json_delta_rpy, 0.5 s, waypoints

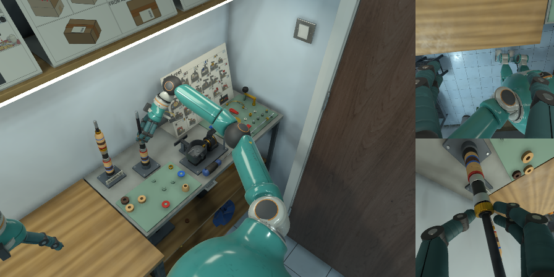R 678 -159 187, 10 62 -78, -90 39 19, 26, tips 0 -22 146, 12 21 147, -12 21 146. L 293 328 396, 0 0 -100, 0 -100 0, 126, tips 0 75 145, 12 -74 147, -12 -74 147. Base. Camera -176 228 1058, 55 -46 -70, -64 -77 1

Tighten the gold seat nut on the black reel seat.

{"right": {"position": {"x": 0.4, "y": -1.7, "z": -0.2}, "rotation": {"roll": -0.4, "pitch": -0.4, "yaw": -26.4}, "grip": 0.04, "thumb": {"thumb_x": 0.0, "thumb_y": 12.9, "thumb_z": -4.4}, "index": {"index_x": 0.0, "index_y": -10.6, "index_z": -3.1}, "middle": {"middle_x": 0.0, "middle_y": -9.3, "middle_z": -2.6}}, "left": {"position": {"x": -0.2, "y": -0.2, "z": 0.0}}, "base": {"forward": -0.1, "left": 0.0, "turn_left": 0.0}}
